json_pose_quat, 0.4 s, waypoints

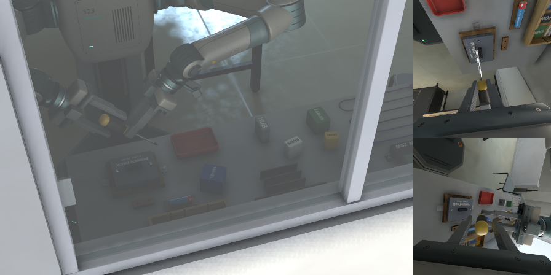R 554 -71 215, -2 71 -71, 1 71 71, 60. L 554 -33 185, 0 -66 -75, 100 0 0, 26. Base. Camera 1875 -185 1446, -68 19 -70, 28 96 -1
{"right": {"position": [0.554, -0.071, 0.215], "rotation": [0.008, 0.000, -0.924, -0.383], "gripper": 0.060}, "left": {"position": [0.554, -0.033, 0.185], "rotation": [0.250, 0.660, 0.662, -0.250], "gripper": 0.026}, "base": [0.000, 0.000, 0.000]}

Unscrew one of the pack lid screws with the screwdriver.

{"right": {"position": [0.554, -0.058, 0.201], "rotation": [0.010, -0.001, -0.923, -0.384]}, "left": {"gripper": 0.000}}
